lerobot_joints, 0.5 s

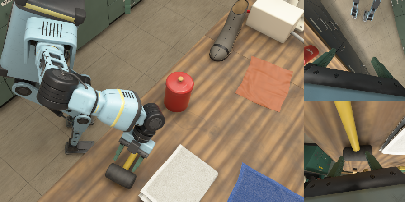R joints 11 119 -13 96 -84 90 -53, 310 -656 66, -46 -37 -80, 80 -56 -20, 64. L joints 151 6 -83 91 -55 98 -90, 363 -47 278, 0 0 -100, 0 100 0, 110. Torso joints 404. Camera 307 -1090 1087, 10 56 -83, 99 -12 4
{"right_j1.pos": 11.2, "right_j2.pos": 118.6, "right_j3.pos": -13.0, "right_j4.pos": 96.1, "right_j5.pos": -84.2, "right_j6.pos": 89.6, "right_j7.pos": -53.4, "right_grip.pos": 59, "left_j1.pos": 151.2, "left_j2.pos": 5.6, "left_j3.pos": -83.3, "left_j4.pos": 91.1, "left_j5.pos": -55.4, "left_j6.pos": 98.0, "left_j7.pos": -89.9, "left_grip.pos": 100, "t1.pos": 403.6}

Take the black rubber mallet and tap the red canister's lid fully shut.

{"right_j1.pos": 4.7, "right_j2.pos": 120.1, "right_j3.pos": -6.0, "right_j4.pos": 95.9, "right_j5.pos": -82.3, "right_j6.pos": 90.3, "right_j7.pos": -51.1, "right_grip.pos": 59, "left_j1.pos": 151.1, "left_j2.pos": 5.6, "left_j3.pos": -83.3, "left_j4.pos": 91.1, "left_j5.pos": -55.4, "left_j6.pos": 98.0, "left_j7.pos": -89.9, "left_grip.pos": 100, "t1.pos": 403.6}
